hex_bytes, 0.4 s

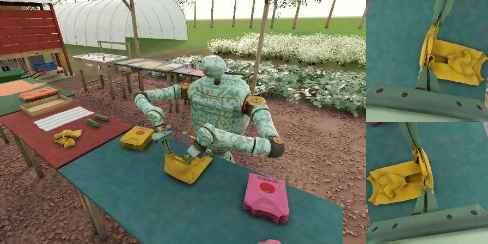R -92 634 835, 29 90 -33, -60 -9 -79, 4. L 16 637 757, -41 89 19, 57 9 82, 4. Base. Camera 786, -1 48 88, 100 2 0

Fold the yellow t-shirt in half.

800800800800800800F998008008008027F780EFB97DC7FF801
